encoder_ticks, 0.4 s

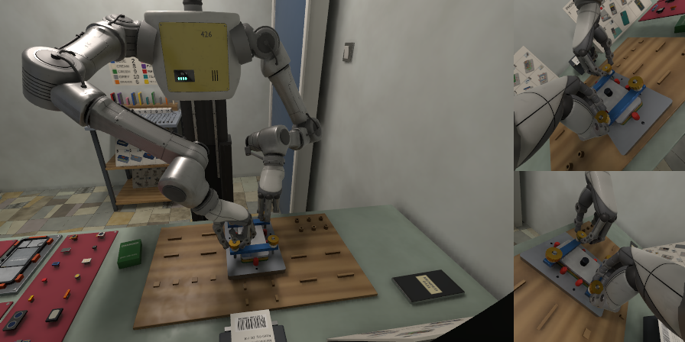R joints 76 24 -100 85 102 -26 -33, 578 83 81, 1 0 -100, -11 99 0, 24, tips 15 29 134, 26 71 136, 6 69 136, -11 43 71. L joints 0 32 -38 126 5 -72 35, 467 186 82, 0 0 -100, -96 26 0, 23, tips 15 -29 135, 26 -68 136, 7 -68 136, -11 -43 71. Torso joints 841. Base. Camera 1088 63 544, -88 14 -45, 15 99 1
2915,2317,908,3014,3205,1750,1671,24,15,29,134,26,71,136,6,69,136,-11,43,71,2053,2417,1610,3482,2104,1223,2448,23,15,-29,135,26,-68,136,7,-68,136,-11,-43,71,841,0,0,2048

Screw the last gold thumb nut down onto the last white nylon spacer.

2869,2354,877,3097,2699,1792,2297,5,17,54,127,24,57,132,6,59,131,-11,44,67,2105,2530,1580,3487,2293,1335,2289,5,17,-53,127,24,-57,132,6,-58,131,-11,-44,66,840,0,0,2048
